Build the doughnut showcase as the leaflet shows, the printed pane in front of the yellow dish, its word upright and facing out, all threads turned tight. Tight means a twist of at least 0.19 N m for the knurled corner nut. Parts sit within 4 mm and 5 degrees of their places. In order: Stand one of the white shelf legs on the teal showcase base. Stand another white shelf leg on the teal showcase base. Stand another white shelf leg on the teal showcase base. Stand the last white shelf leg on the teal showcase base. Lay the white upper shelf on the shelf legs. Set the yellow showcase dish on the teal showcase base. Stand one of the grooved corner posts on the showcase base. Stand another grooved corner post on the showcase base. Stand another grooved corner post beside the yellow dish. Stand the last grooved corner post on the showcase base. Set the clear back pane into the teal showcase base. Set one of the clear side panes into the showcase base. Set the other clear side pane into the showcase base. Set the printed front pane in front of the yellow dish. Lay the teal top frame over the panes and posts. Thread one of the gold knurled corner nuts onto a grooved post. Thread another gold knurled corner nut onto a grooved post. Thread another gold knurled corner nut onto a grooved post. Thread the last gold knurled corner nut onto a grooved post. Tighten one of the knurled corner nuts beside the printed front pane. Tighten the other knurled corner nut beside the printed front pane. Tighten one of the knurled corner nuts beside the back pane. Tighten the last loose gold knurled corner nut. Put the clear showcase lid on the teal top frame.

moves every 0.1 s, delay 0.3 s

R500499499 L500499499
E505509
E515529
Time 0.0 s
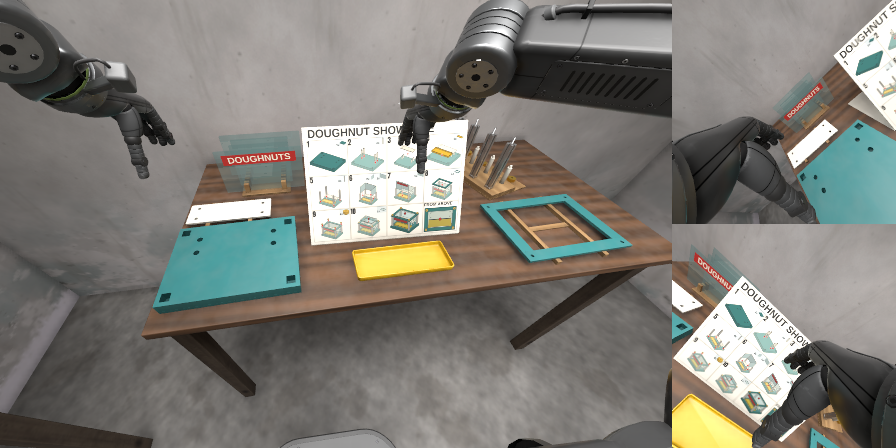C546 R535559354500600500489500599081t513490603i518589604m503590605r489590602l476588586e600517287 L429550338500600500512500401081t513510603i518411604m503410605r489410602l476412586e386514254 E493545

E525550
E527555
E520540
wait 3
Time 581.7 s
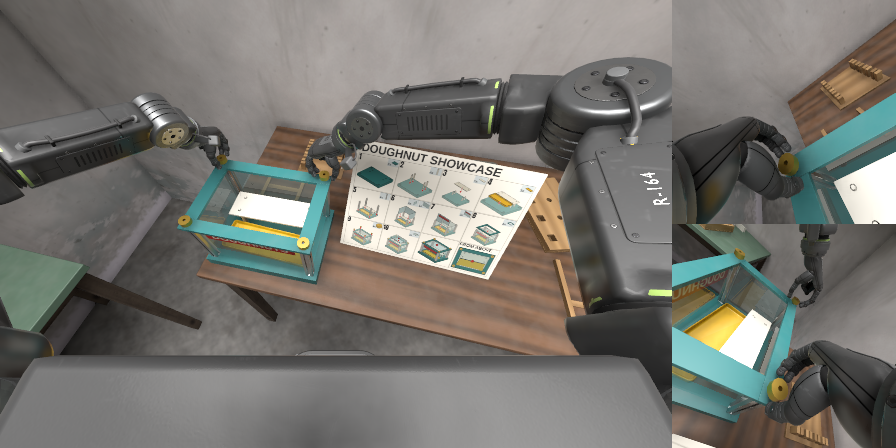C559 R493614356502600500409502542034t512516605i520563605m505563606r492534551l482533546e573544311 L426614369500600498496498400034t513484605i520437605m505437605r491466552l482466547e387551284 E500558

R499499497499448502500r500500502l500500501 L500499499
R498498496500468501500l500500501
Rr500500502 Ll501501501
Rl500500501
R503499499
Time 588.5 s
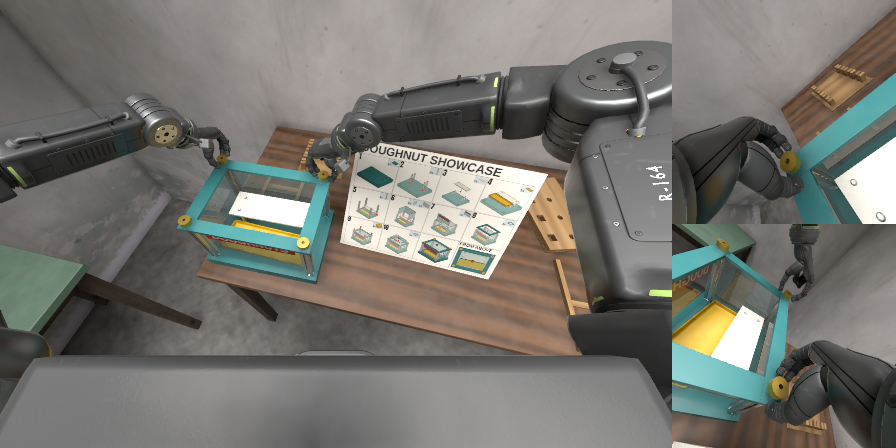C559 R493614356502600500412502547035t512515604i520563606m505563605r492534552l482533547e573542311 L426614369500600499491499400034t513484605i520437605m505437606r491466553l482466548e387550283 E500558

R500499498500440502500l500500501 L500499499501478501500
R500499496500459501500l500500501 Ll501500501
Rr500500501e473500503
R501499497
Ll500501500
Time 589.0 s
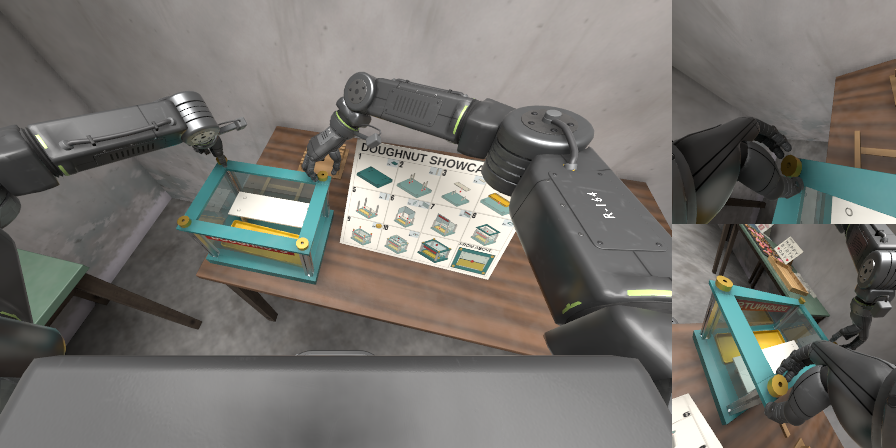C559 R492614356500600500406500465035t512515604i520563606m505563605r492534555l482533549e562558312 L426614369500600501556500417034t513484605i520437605m505437606r492466555l481466549e393552290 E500558

R502499499500500500500
Ll500501500
hold
hold
hold
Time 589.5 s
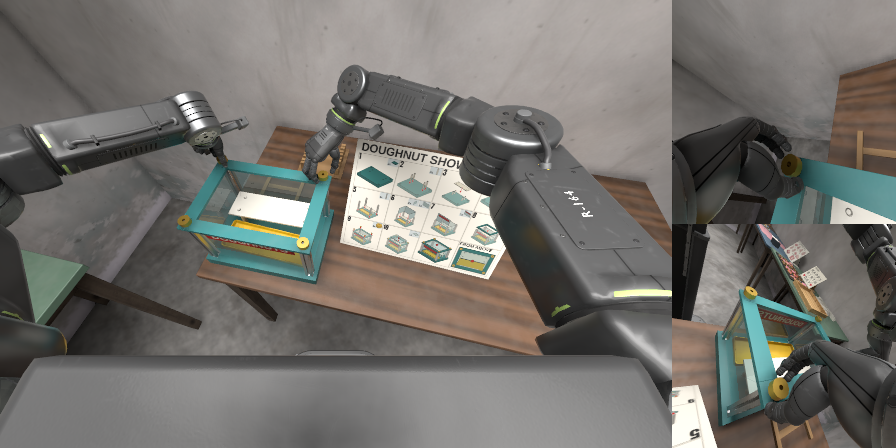C559 R492614356500600500414500448035t512515604i520563606m505563605r492534555l482533549e556558313 L426614369500600500557500418034t513484605i520437605m505437606r492466556l482467550e393552291 E500558

hold
L502500499
Le502497502
hold
hold
hold
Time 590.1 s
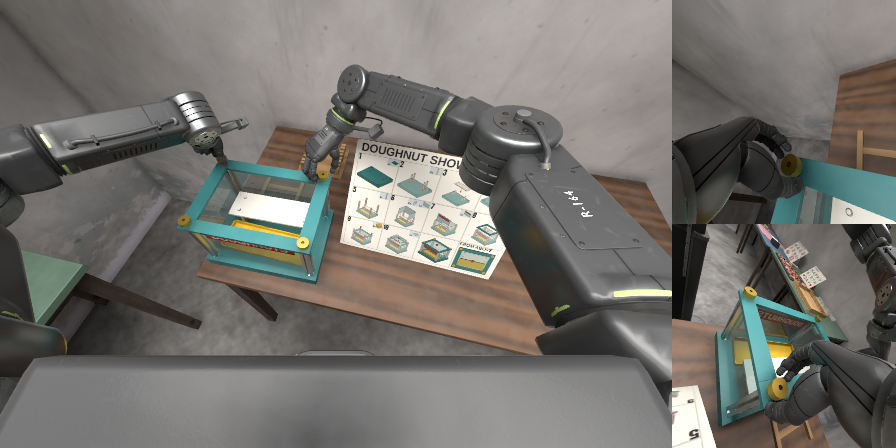C559 R492614356500600500414500448035t512515604i520563606m505563605r492534555l482533549e556558313 L426614369500600500557500418034t513484605i520437605m505437606r492466556l482467550e393552291 E500558

hold
R500500498500502500500t500505500i499494500m500495500l501499501 L501499499500501500500t499495500i499505500m500506500
R500500498500503500500i499493500 L502499499500503500500t499494500
R500500498500504500500t500505500i500493500m500495500 L502499499500504500500t500494500i500506500m500506500
R500499498500505500500t500504500i500493500m500494500 L501499499500505500500t500495500i500506500m500506500
R501499498500505500500t500504500i500493500m500494500 L501499499500504500500t500497500i500506500m500506500
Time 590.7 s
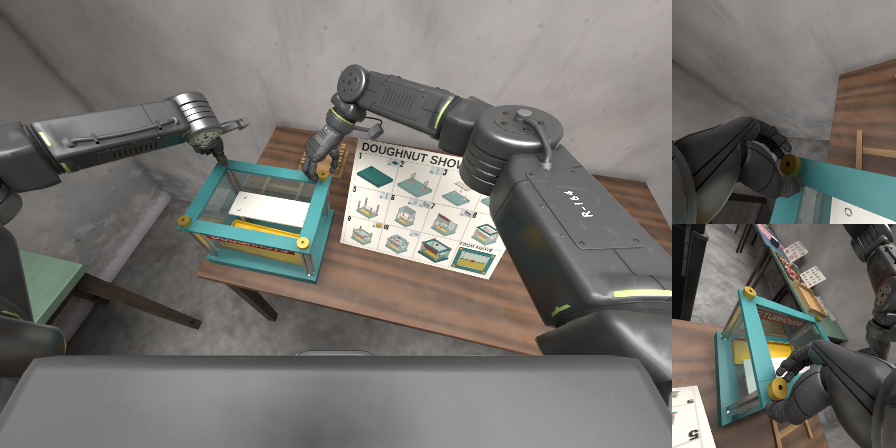C559 R492614355500600500414500449030t513517604i520560606m505561606r492534555l482533550e556558313 L426614369500600500557500418029t513482605i520439606m505440606r492466556l482467550e394551291 E500558

R501499498500508500500t500502500i500497499m500494500 L501499499500508500500t500500499i500506500m500507500
R501499499500524500500t500499500m500494500 L501500499500525500500t500495498i500502499m500503498
R501499499501542500500t501505499i499495499m500498499 L501500498500546500500t501488497i499503499m500503498r500500498l500500499
R502499499501556500500t502512497i499492498m500497497r500500498l500500498e543477494 L501500498500561500500t502481495i499505498m500505497l501500498e480497479
R501498498501560501500t502519495i499490498m500495497 L501499497500566500500i499507498r500500497
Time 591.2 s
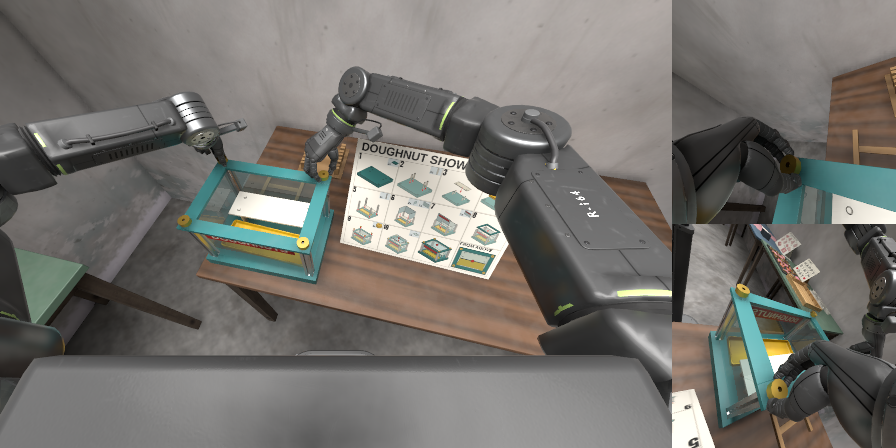C559 R492614355500600500410500457021t512520605i520553606m505553606r492534556l482533550e559558313 L426614370500600500550500413020t512480605i520447606m505447607r492466556l482467550e393551290 E500558

R501498498500557502500m499494497r500500497l501500498 L501499499501562500500t501485496m500507497l501499498
R500498498500551502500i498491497m499493497l501500498e497444498 L500498500501555499500t501487496i499509497r500500498l501500498
R501498498500546502500t504516496r500500498 L501498501501550499500r500500498l500500498
R502499497500544501500r500500498l500500498e482460499 L501498500501549499500t501486496r500500498l500500498
R502499497500545501500r500500498l500500498e493490500 L501498499501550499500
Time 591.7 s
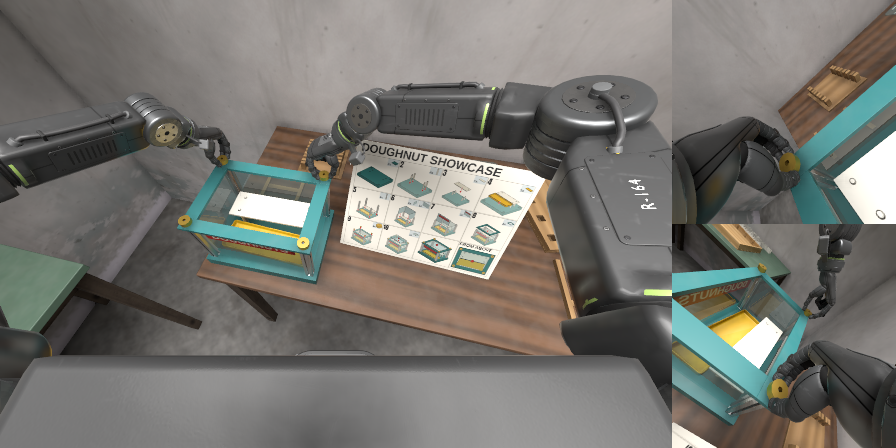C559 R492614356502600500405502530018t511522604i521551606m505553605r492534553l483533548e572548311 L426615369499600499471498404018t513476604i520445606m505447605r492466553l483467547e387550283 E500558

R501498498500548501500 L501498499501553499500t500485496m500506498r500500498l500500498
R501498500501554501500r500500498l500500498 L503498499501559499500
R500498500501560501500 L503498499501560499500
R500498499501564500500e463512507 L503498498500545499500r500499498l500499499
R500498499501562500500t504517495r500501498l500501499e456505505 L502498498500525499500
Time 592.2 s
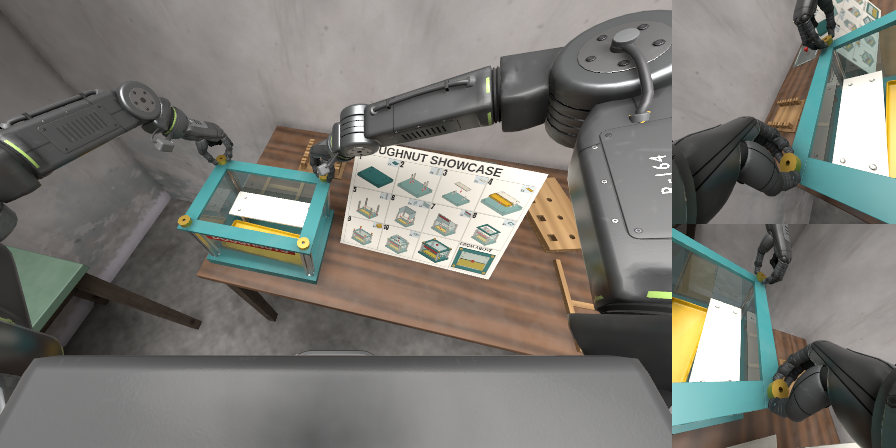C559 R492614355501600499441502581018t511521604i520551606m505553605r492534551l482533545e569535311 L426614370499600499416499446018t513476604i520445605m505447605r492467550l482467545e390555287 E500558

R500498498501544499500
R500498497501524499500 L501498497
hold
hold
Rt505516496r499501499l500501499
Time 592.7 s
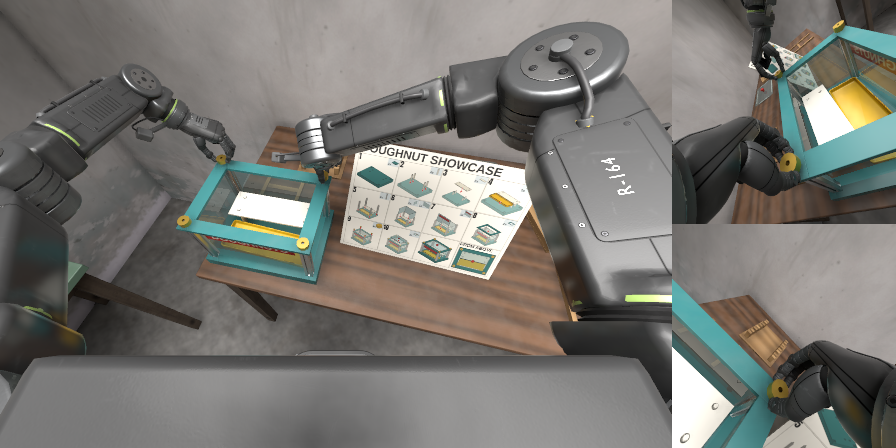C559 R492614355500600500515500599018t511522604i520551606m505553605r492535548l482534544e557538312 L426614369501600500400501491018t513476604i520445605m505447605r492466548l482466543e401559297 E500558

R501498498500501500500t504512497i498493498m500495498
hold
Rr500501499l500501500
Rt503512497
hold
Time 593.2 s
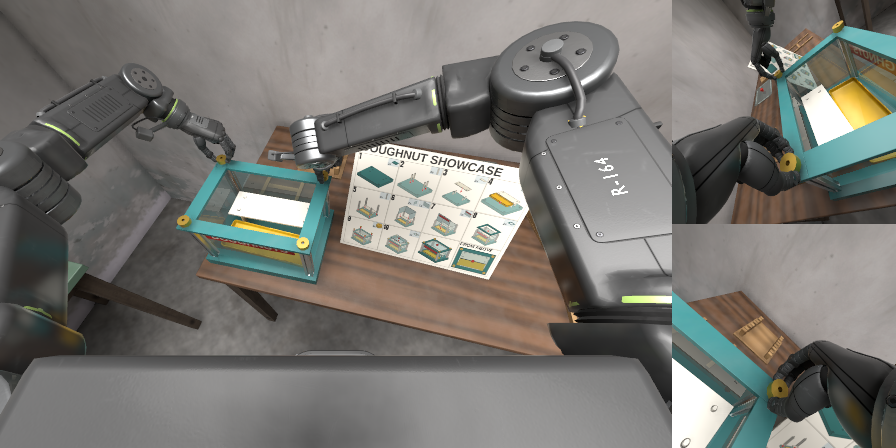C559 R492614355500600500519500598018t512522604i520552606m505553605r491535547l482535543e554538312 L426614369500600500400500491018t513476604i520445605m505447605r492466548l482466543e401559297 E500558

hold
R501499499500498500500t502508498i499494498m500497499 L501498497500499500500t499490497i499506498m500504498r500499499l500499500
R502499499500494500500t501502500i500498500m500499500 L500498497500494500500t500497500i500502500m500501500r500499500l500499500
R502499499500476500500t500499500i500501500m500501500 L500498498500474501500t500501500i500499500m500499500r500501500l500501500e479494483
R502499499500457500500t500499500i500502500m500502500e535506498 L500498498500453501500t500501500i500499500m500499500r500501500l500501500
R502500499500443500500t500499500i500502500m500503500 L501499498500437501500t500502500i500498500m500498500
R502500498500438501500t500498500i500503500m500503500 L502498497501432499500t501502500i500497500m500498500
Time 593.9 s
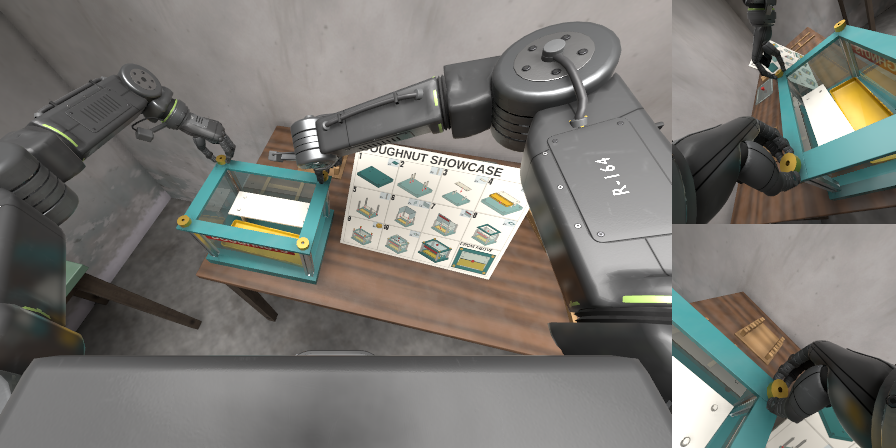C559 R492614355500600500515500599020t513520605i520553606m505553605r491536547l481535543e555538312 L426614369500600500401500487019t513477605i521445606m505446606r492465548l482465543e401559296 E500558

R502500499500440501500t500494500i500508500m500506500r500500501l500500501 L503498497502435498500t501506500i500494500m500493500r500500501l500500501
R502499499500444501500i500509499m500506500r500499503l500499503 L503498498503440498500t500505500i499494500m500491499r500499504e488479488
R501498500500448501500t500498500m500505500r500497504 L503498498502444498500i499496500m500494500r500500504l501501504
R501498501501450502500i500503499r500498505l501498505e511518499 L503498499502446499500m500498500
R500498501501450502500r500499502l501499503 L502498500502446499500m500501500r500500502
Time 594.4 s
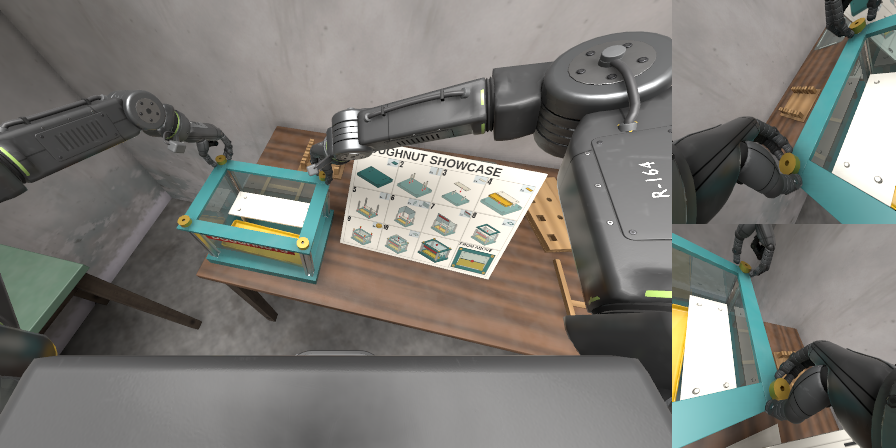C559 R492615355502600499442502582030t513516605i520559606m505559605r491536547l481535543e568539311 L426614369498600498444497417029t513482605i521440606m505441606r492466548l481466544e387553285 E500558

R501498501500447502500r500500502l500500502 L502498500502442500500r500500502
R501499500500442502500r500500502l500500501e487548503 L502498501502436501500l500500501
R501499499499437502500l500500501 L501498500501443501500r500500502l500500501
R500500498499433502500r500500502 L501498500501462501500l500500501
R500499497499443502500i500499500r500500502l500500501 Lr500500502l500500501
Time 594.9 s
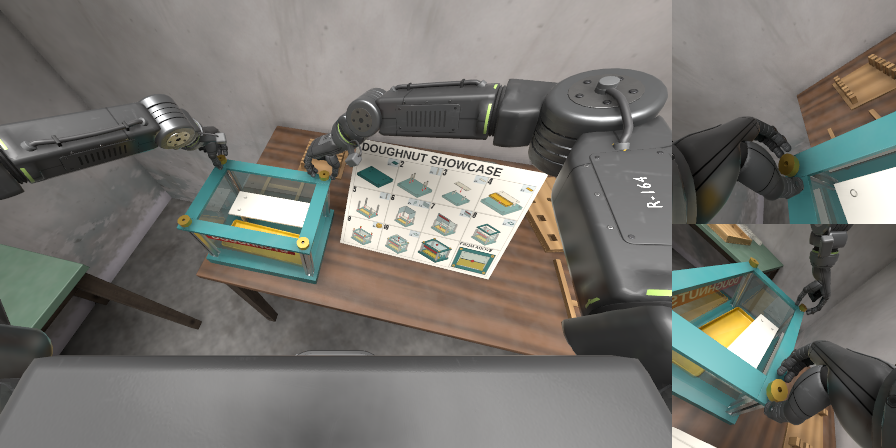C559 R492614356502600500405502531035t513515605i520563605m505563605r492534552l482534548e573547311 L426614369500600499510499400035t513484605i520437606m505437606r492466553l482467547e388549285 E500558

R499499496500463502500 Ll500500502
hold
hold
hold
hold
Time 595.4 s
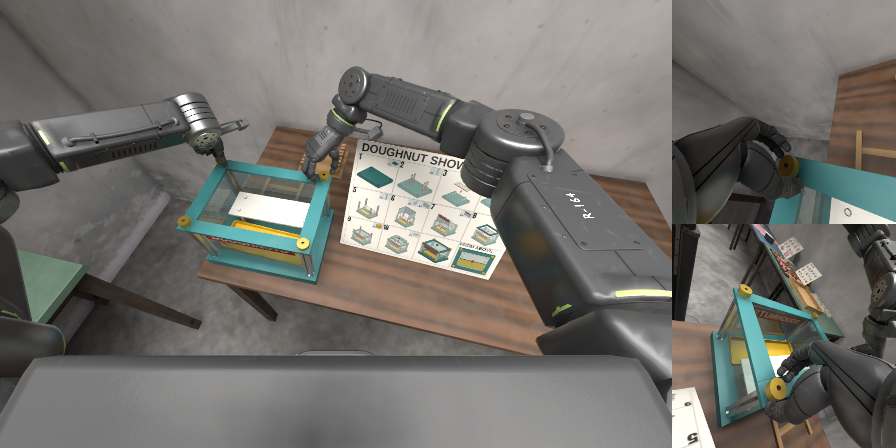C559 R492614355499600499413499450034t513516605i520563605m505563605r492534555l482533549e558559312 L426614369500600500557500418035t513484605i520437606m505437605r492466555l482467549e394550291 E500558

hold
hold
L500499499
L500500499
hold
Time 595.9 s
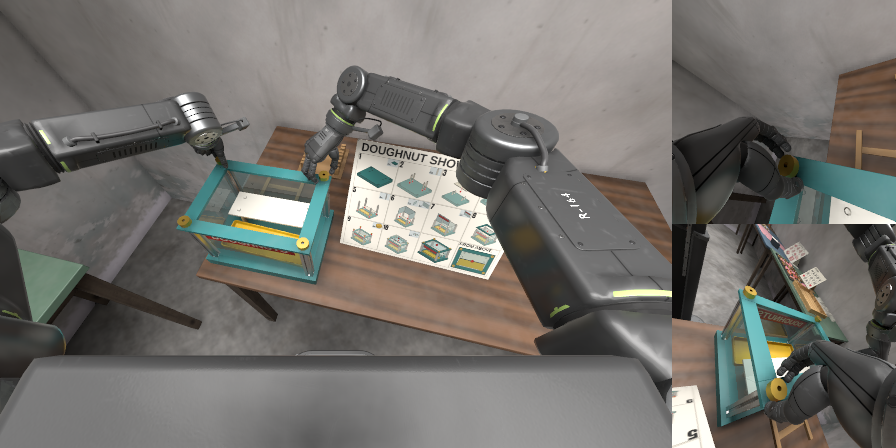C559 R492614356499600500414499448034t513516605i520562605m505563605r492534555l482533549e556559312 L426614369500600500557500418035t513484605i520437606m505437605r492466555l482467550e394550291 E500558

hold
L501499499
R501499498
hold
Rt500504500i500498500m500497500l501499501 Lt500496500i500503500m500503500
R502499498500502500500t500506500i500496500m500495500 L501499499500501500500t500494500i500506500m500505500
R503499499500503499500i500496500m500495500 L500499498500503500500t500494500m500505500
R503499499500504499500t499505500i500496500m501495500 L499499498500504500500t500494500i500506500m500505500
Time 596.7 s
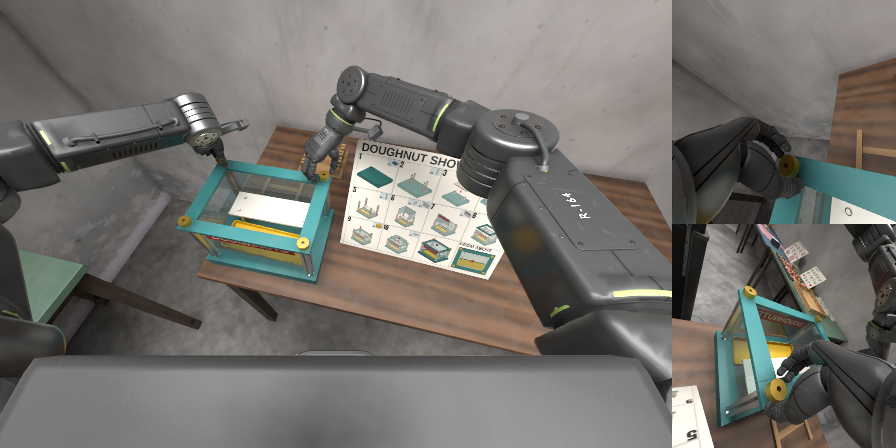C559 R492614355500600500414500448034t513516605i520562605m505563605r492534555l482533549e556559313 L426614369500600500557500418035t513484605i520437606m505437605r492466555l482467550e394550291 E500558

R502499499500505500500t499505500i500496500m501495500 L500499498500505500500t500495500i500506500m500505500
R501500498500505500500t500505500i500496500m500495500 L500498499500505500500t499500500i500506500m500505500
R501500498500508500500t500500499i500496500m500499499e507497500 L501499499500508500500i500501500m500506500
R501500499500524500500t501505499i500499500m500498499 L501499499500525500500t500492498i500503499m500502499
R502500499500542500500t501512497i499497499m500496498r500500498l500500498 L501499498500546500500t501485496i499505498m500503498r500500498l500500498
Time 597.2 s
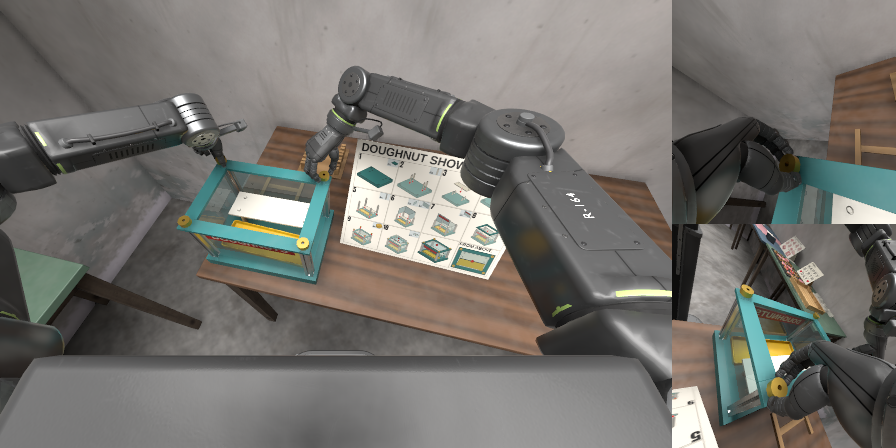C559 R492614356500600500412500453021t512522605i520557605m506556606r492534555l482533550e557559313 L426614369500600500554500416021t513478605i520445606m505444606r492466555l482467550e393550291 E500558

R502499498500556500500t502517495i499495498m500493497e544478494 L501499498500561500500t501480494i499507497m500504497l501500498e480498478
R501498497501560501500i499493498r500500497l501500498 L500499497500566500500t500483495i499508497m500506497r500500497
R500498497501556502500t503514496i499492498m499493498l501500498e519454496 L499498499501561499500i499509497m500508497l501499498
R499498497501550502500i499491498r500500498e498444498 L499498500502554499500r500500498
R500498497500545502500r500500498l500500498 L499498501502549499500r500500498l500500498
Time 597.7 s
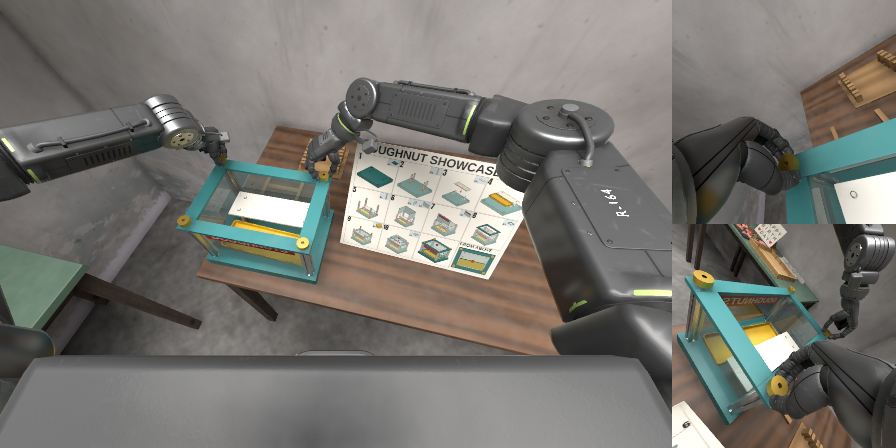C559 R493615356502600500400502498017t512526604i520557605m506554605r492534554l482533549e568555312 L426615369499600498506498400018t514476604i520446605m505445605r492466554l482467548e388550285 E500558

R501499497499543501500r500500498l500500498e480458499 L499498500502548499500
R501499497500544501500e491488500 L500498500501549499500r499500498l500500498
R501498499500546501500r500500498l500500498 L501498500501550499500
R500498500501552501500 L501498500500556499500t498485495r500500498l500500498
R500498500501558500500 L501498499500560499500
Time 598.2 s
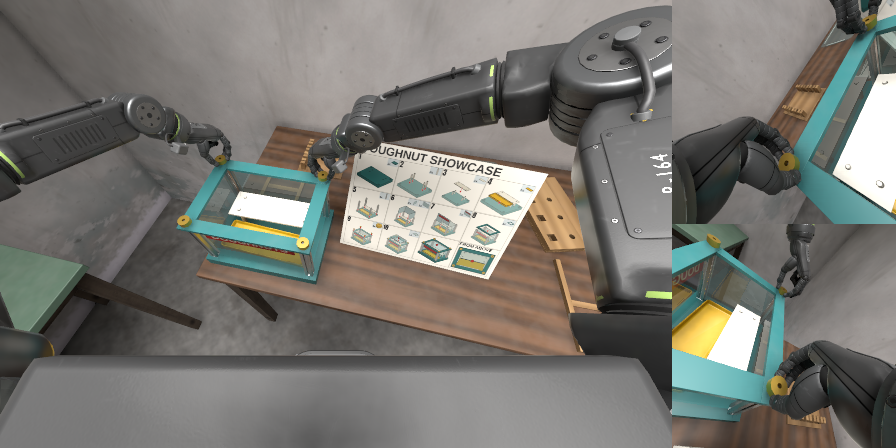C559 R493614356501600499421502562017t511525604i520556605m505553605r492533551l482533546e569534311 L425615369498600499436498423018t515476605i521446605m505445605r492466551l482467546e387552284 E500558

R499499500502563500500t504514496r500501498l500501499e463505506 L501498498500548498500
R500498499502563500500 L502498498500529498500r500499499l500499499
R500498499502548499500
R500498498501528499500
hold
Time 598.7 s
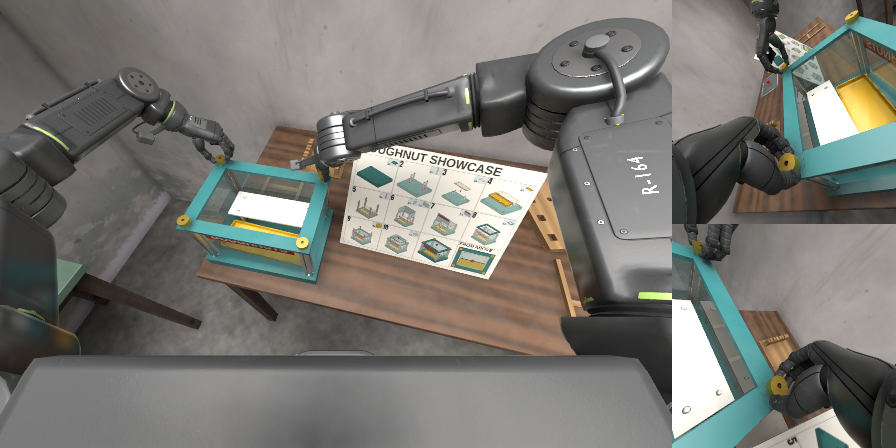C559 R492614355500600499486501599016t511525604i520556605m505553605r492534548l482533544e563537312 L425614369500600500401500485018t514475604i521446605m505445605r492466549l482467544e398558294 E500558

Lr499499499l500499499
hold
hold
hold
Rt505515495i498492497m500495498r500501499l500501499
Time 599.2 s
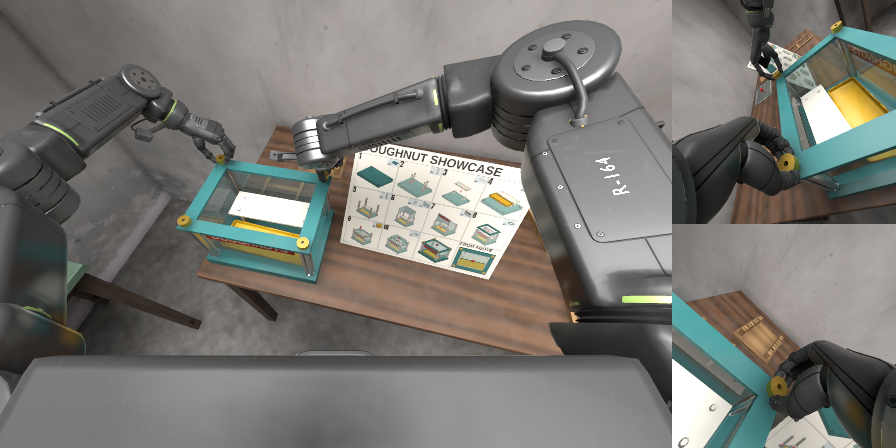C559 R493614355500600500519500598017t511525604i520555605m505553605r492534548l482534544e555537312 L426614369500600500400500491018t513476604i520446605m505445605r491465547l482465543e401559297 E500558

L501497498
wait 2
R500498499500498500500t503509498i499496499m500497499 L501497498500499500500t500492498i499505499m500505498
R500498499500493500500t500501500i500499500m500499500 L501497498500494500500t500499500i500501500m500501500
R500499499500476500500t500499500i500501500m500501500 L501497498500474501500t500501500i500499500m500499500e479494484
R500499499500457500500t500499500i500502500m500502500e534506498 L501498498500453501500t500501500i500498500m500498500
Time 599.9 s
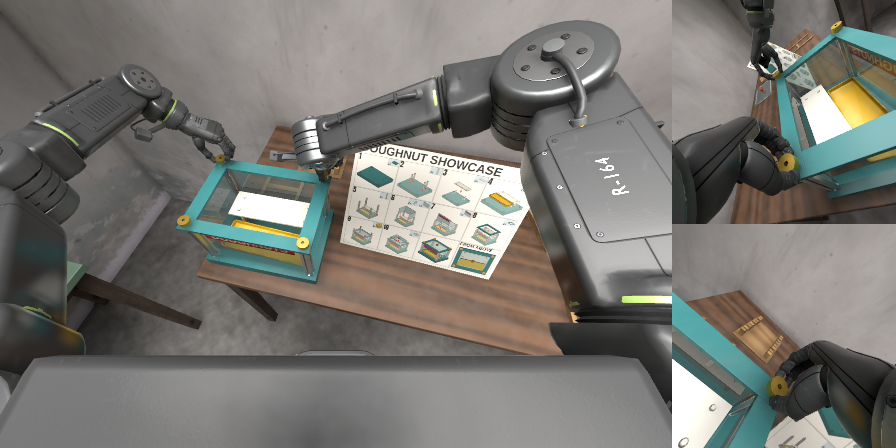C559 R493614355500600500519500598017t511525604i520555605m505553605r492535547l482535543e555537312 L426614369500600500400500491018t513476604i520446605m505445605r491464547l482465542e401559297 E500558

R501499498500443500500t500499500i500502500m500503500 L500498498500437501500t500501500i500498500m500498500
R502499498500438500500t500498500i500503500m500503500 L501499497501432500500t500503500i500498500m500498500e468477468
R502499499500440501500t500493500i500507500m500508500r500499503l500500502 L502499498502435499500t500507500i499494499m500494499r500501502l500501501
R502499500500444501500t501493499i500505500m501508499l500499503 L503499498503440498500i499493499r500501503l500502504
R501499500500448501500t501496500i500502500m501505500r500499506l500498505 L503499498503444498500m500497500
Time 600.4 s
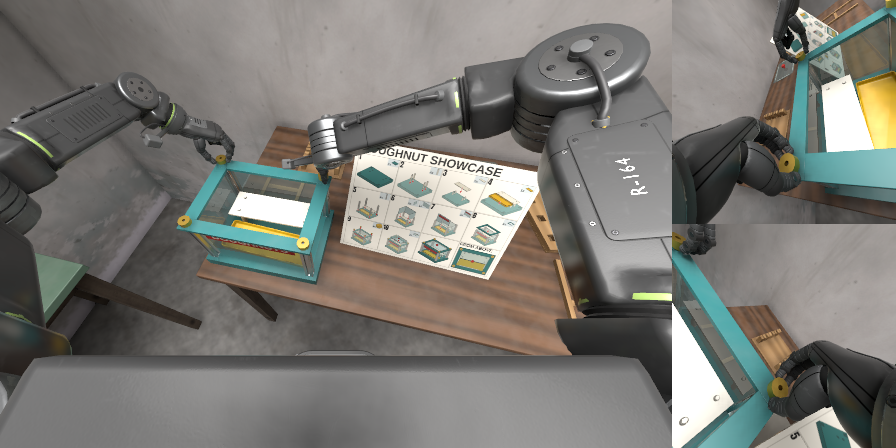C559 R492615355501600500481501598022t511522605i520558605m504555605r492535547l482535543e563538312 L425614369498600499412497452023t513478605i521443606m506442606r491464547l482465542e392556289 E500558

R501498501501451502500l500499503 L503498498502446499500i500498500r500501505l500500504
R501498501500451502500r500499503l500500503 L503497500502446499500i500501501m500501500l501500503
R501498500500448502500r500500503l501500503 L502498500502442500500r500500504l501500503
R502499499499442501500e486550504 L501498501502436501500i500501500r500500502l501501502
R501499499499437502500 L501498500501443501500r500500502l500500501
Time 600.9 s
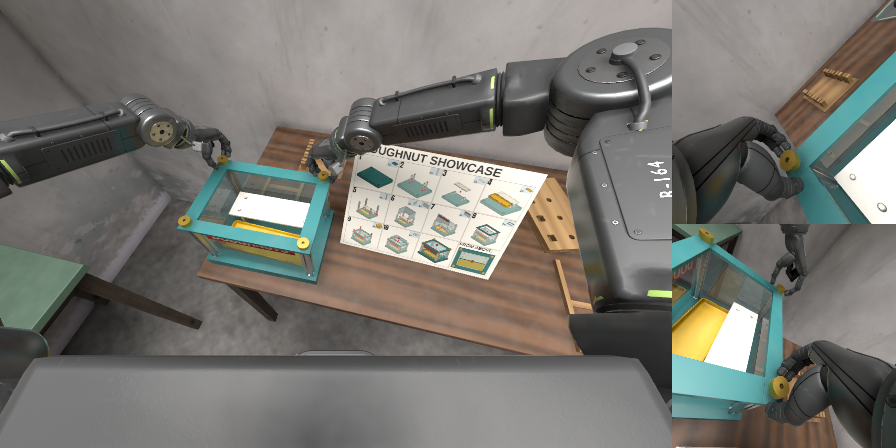C559 R493615355502600500417502556035t512516604i520563605m505563605r492534552l482533547e571539311 L426615369499600499479498402035t513484605i520436605m506437606r491466551l481467546e387549283 E500558

R500499498499433502500 L501498499501462501500l500500501
R499499497499443502500
R499499496500463502500 L500499498
hold
hold
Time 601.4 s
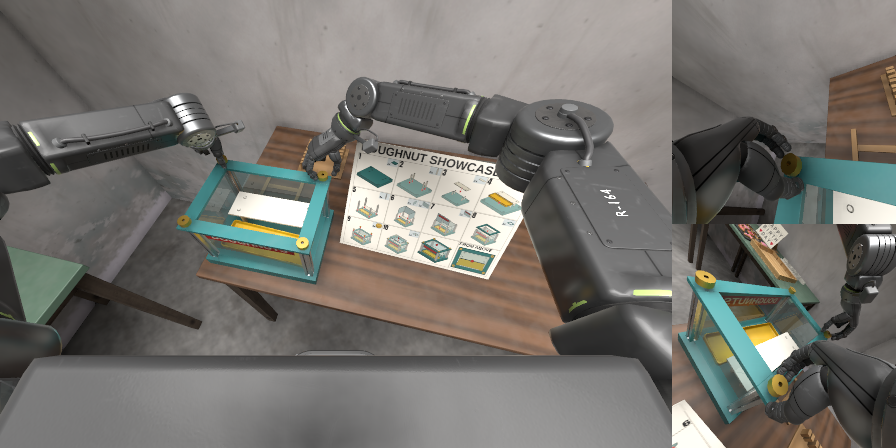C559 R493614356501600500402501478034t512516605i520562605m505563605r492534555l482533550e565556312 L426614369500600500553500415035t513485605i520437605m506437605r491466555l482467549e392549290 E500558

hold
hold
hold
hold
L500500499
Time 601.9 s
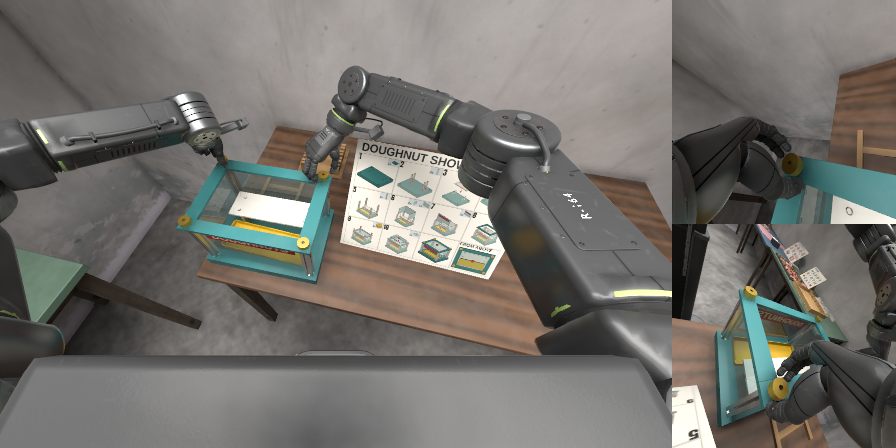C559 R492614356499600500414499448034t512516605i520562605m505563605r492534555l482533550e557559313 L426614369500600500557500418035t513485605i520437605m506437605r491466556l482467550e394550291 E500558

hold
L501500499
hold
hold
R500499498500502500500t501506500i500495500m500495500 L502500499500501500500t499494500i500504500m500505500
R499499498500503499500e497496501 L503500500500503500500
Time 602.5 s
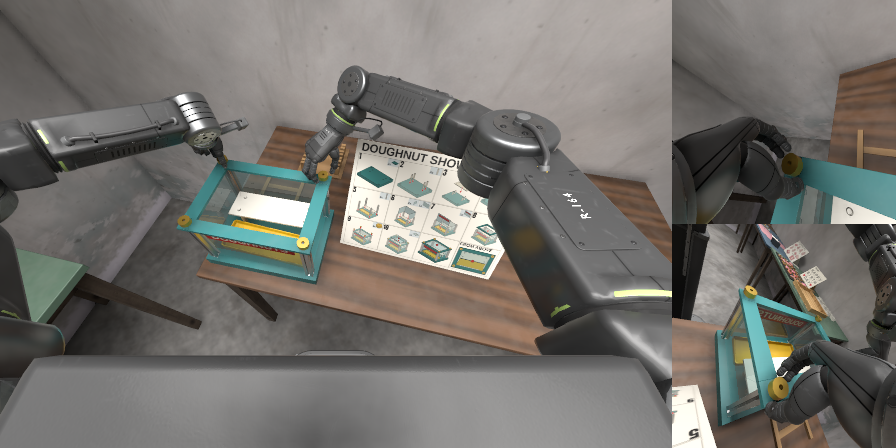C559 R492614356500600500414500448034t512516605i520562605m505563605r492534555l482533550e556559313 L426614369500600500557500418035t513485605i520437605m506437605r491466556l482467550e394550291 E500558

R500499498500505499500i500495500m500495500 L503500500500504500500i500505500m500505500
R500499498500505500500t500505500i500495500m500494500 L502499499500505500500t500495500i500504500m500505500
R501499498500505500500t500500499i500495500m500495500 L501499499500505500500t500495500i500504500m500505500
R501499498500507500500i500495500m500494500 L501499499500508500500t501500500i500504500m500505500
R501499499500523500500i501500500 L501499499500525500500i500505500m500501500e490497490
R502499499500542500500t501508499i500498499m500498499 L501500498500545500500t500497499i499500500m500501499
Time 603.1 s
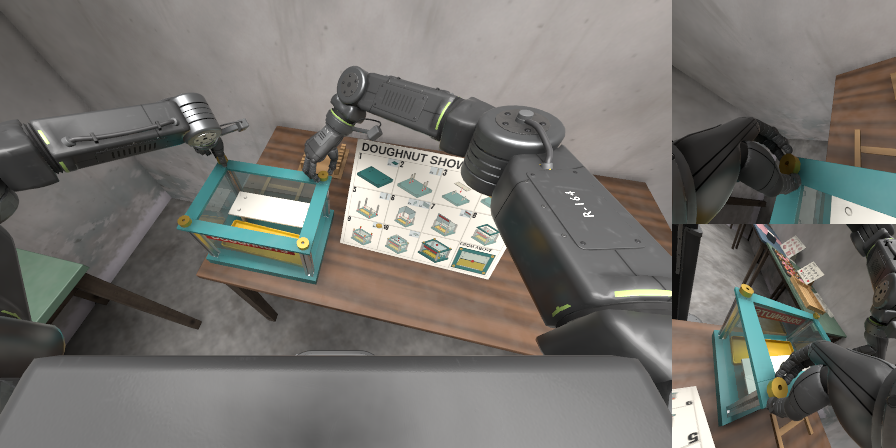C559 R492614356501600500412501452023t513521605i520556605m505557606r492534555l482533550e557558313 L426615369500600500554500416023t512479605i520442605m506443605r491466556l482467550e394550291 E500558

R502499499500556500500t501515497i499496498m500497497r500500498l500500498e544478494 L501499498500561500500t500489498i499501500m500503499r500500499
R501498497501561501500t502518496i499493498m499495497 L501499498500566500500t500484496i499504499m500505498r500500497l501500498
R500498497501557502500m499493497r500500497e518453496 L500498499501562499500t500483495i499508498m499508497
R500498497501551503500t503515496l501500498e497443498 L500498500502556499500i499509497m499509496
R501498497500546502500i498492498r500500498e486447498 L500497501502551498500r500500498l501500498
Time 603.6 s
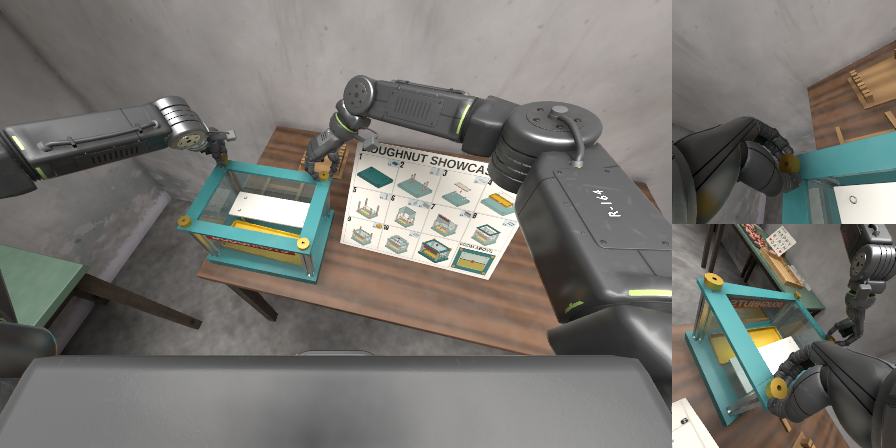C559 R492615356502600500401502489020t512522604i520555605m506554605r492534555l482533550e568555311 L426615369499600498516498401020t513478605i520444606m505445605r491466556l482467550e389549286 E500558

R501499497499545501500t504515496r500500498l500500498e487468499 L500497501501550499500r500500498
R500499497499546501500e491492501 L501497500501551499500r500500498l500500498
R500499499501550501500r499500498l500500498 L502497499501554499500
R501498499502556501500 L503497499501560499500r500500498l500500498
R500498500502561500500r500500498l500501498e469506506 L503497499500559498500
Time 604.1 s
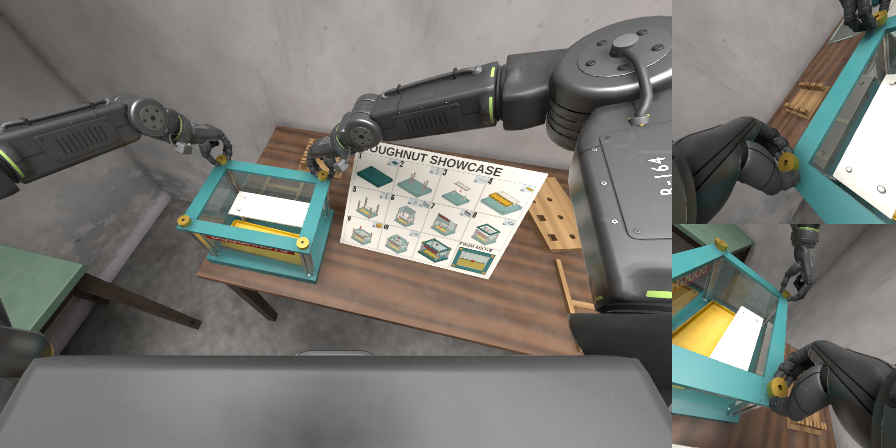C559 R492614355501600499419502558018t511523604i520554605m504553605r492533552l483533547e569535310 L426615369499600499440498420018t513476604i520445605m504446605r492466552l483467547e388551284 E500558

R500498500502564500500e458504506 L503497498500543498500
R500498500501560500500 Lt499485496m501508498r500499498l500499499
R500498498501542500500t505515496r500501499l500501499
Lt498486496i499507498m501507498l500499499
Lt498490497i499505499m500506498r500499499l500499499
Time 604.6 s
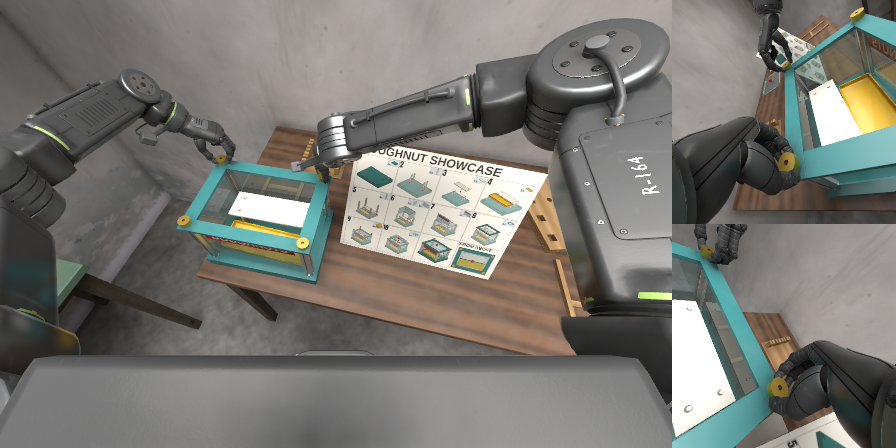C559 R492615355500600499483501598018t511523604i520554605m504553605r492533549l482534544e562537312 L426615370500600500401500484018t513476605i520445605m504446605r492467550l482467545e400558296 E500558

hold
Rt505514496i498491497r499501499 Lr500499499
Lr500499499
hold
hold
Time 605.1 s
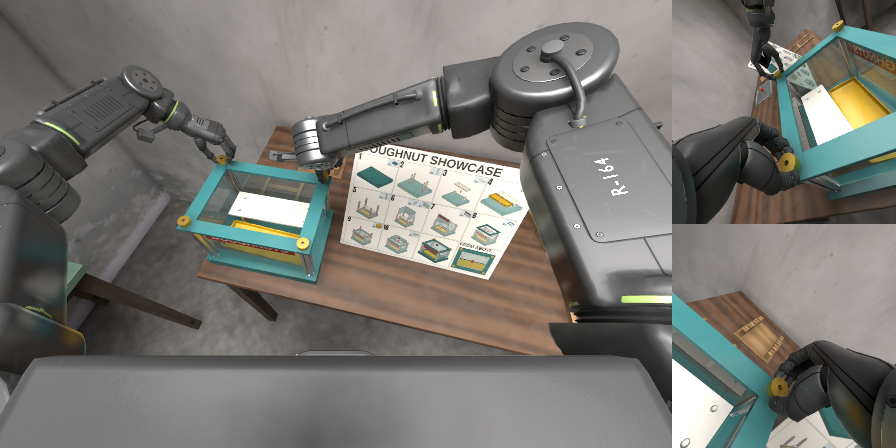C559 R492614355500600500519500598018t512523604i520554606m504553605r492534548l482535543e555538312 L426615369500600500400500491019t512476605i520445605m505446606r492465548l482465543e401559297 E500558

L501497498
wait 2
R500499498500498499500t503509497i499494498m501496498r500501500 L500496498501499500500t500493498i499503499m500504498
R500499499500493499500t501502500i500499500m500499500r500501500 L500496498501494500500t500498500i500501500m500501500
R500499498500476500500t500499500i500501500m500501500r500499500 L500497498500474501500t500501500i500499500m500499500
R500499499500457500500t500499500i500502500m500501500r500499500e534506498 L500498498500453501500t500502500i500499500m500499500e465489469
R501499498500444500500t500499500i500502500m500502500 L500499497500439501500t500502500i500498500m500498500
R502499498500439500500t500498500i500503500m500502500 L502499497501434500500t500503500i500497500m500497500
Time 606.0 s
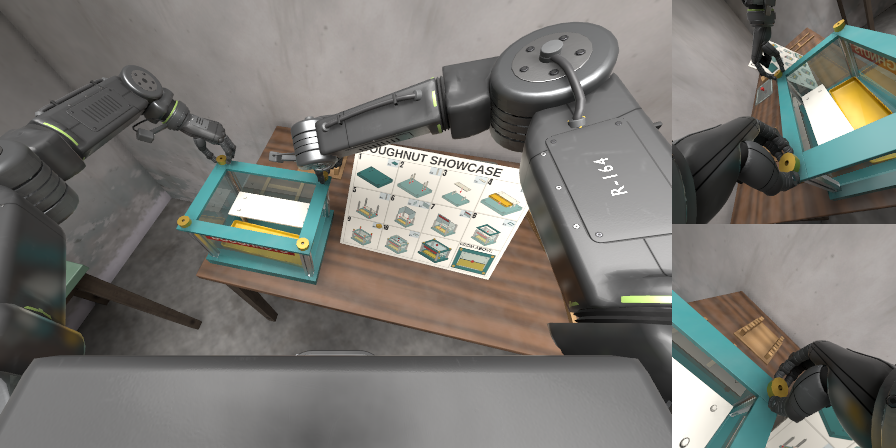C559 R492615355500600500517500599019t512523604i520555605m505554605r491536547l482535543e555538312 L426615369500600500401500489020t512477605i520444606m505445606r492464547l482465543e401558296 E500558

R502499499500441501500t500494500i500507500m500507500r500500501l500500501 L503499497501437499500t500506500i500493500m500492500r500500501l500500501e479475478
R502499500500445501500m500508499l500499503 L503499497502441498500i500495500m500493499r500503503l500501503
R501498501500449501500t501496500i500504500m501506500r500499505 L503499497502445498500t501504500m500496499r500502505e496487495
R501498501501451501500t501499500m501502500r500499504l501499504 L502498498502446499500r500501503l501501504
R501498501501451502500m501499500l500500503e510535501 L502498500502445499500r500500502l500500503
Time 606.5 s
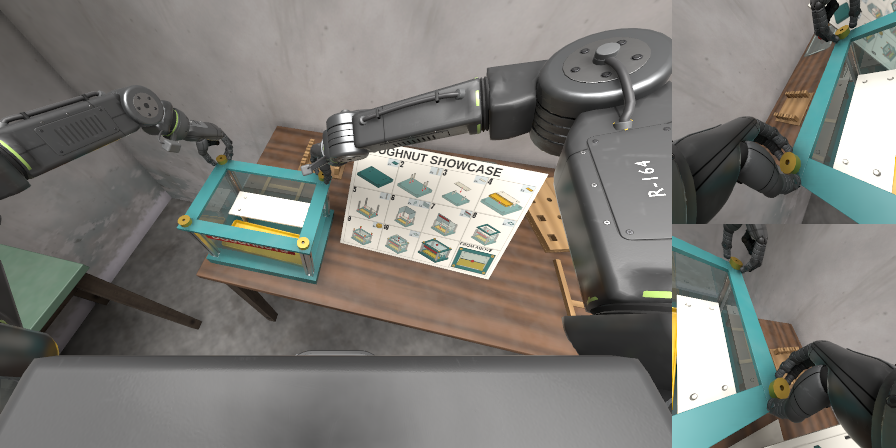C559 R492615355502600499449501586027t512519604i520559606m504558606r491535548l482535543e568538311 L426614370497600498436497423028t512481605i520440606m505441606r492464547l482465543e388552285 E500558

R501499500500448502500r500500502 L502498501502442500500r500500504
R502499500499442502500r500500502 L502498501502437500500r500499503
R501500499499437501500l500500501 L502498500501442501500r500499503l500500501e526501528
R500499498499434502500r500500502 L501499499501460501500r500500502l501501502
R500499497499442502500
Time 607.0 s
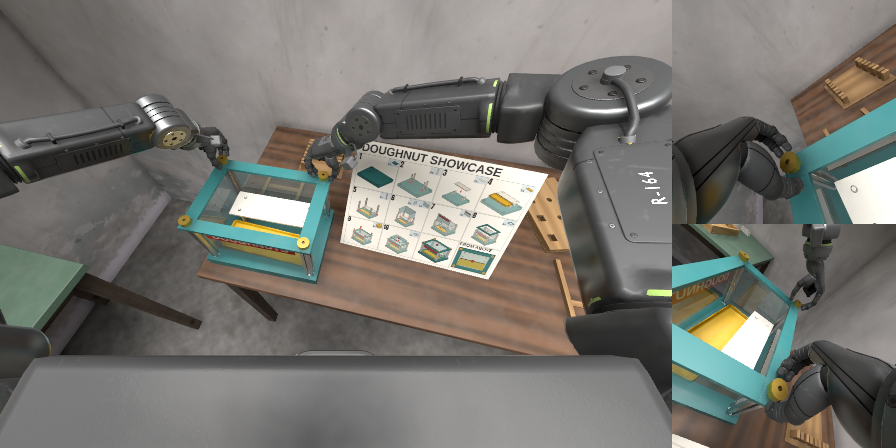C559 R492615356502600500405502532035t513516604i520563606m505563605r491534552l481534548e573546311 L426615369500600499508499400035t513484605i520437606m505437605r492467552l482466548e388548285 E500558

R499498496499462502500
R499498496500481501500r500500501l501499501
hold
hold
hold
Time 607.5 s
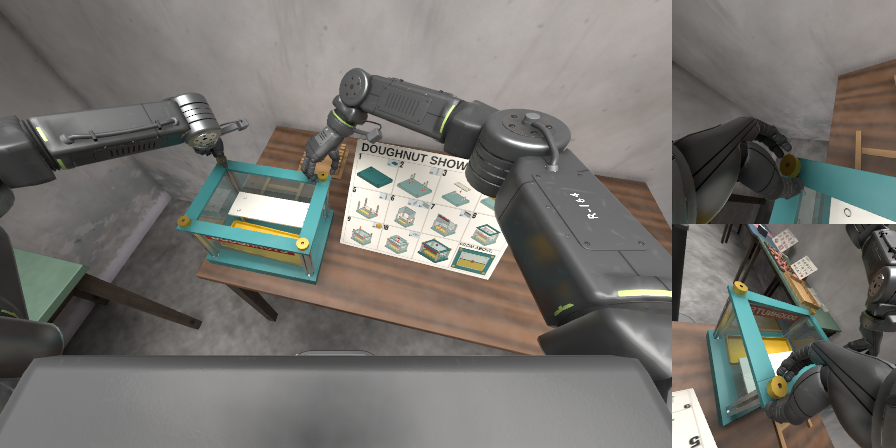C559 R492615355500600500412499453034t513516604i520563606m505563605r491534555l481534549e558559312 L426614369500600501557500418035t513485605i520437606m505437605r492466556l482467550e394548291 E500558

L501499499
hold
L500499499
L501500499
L501500499
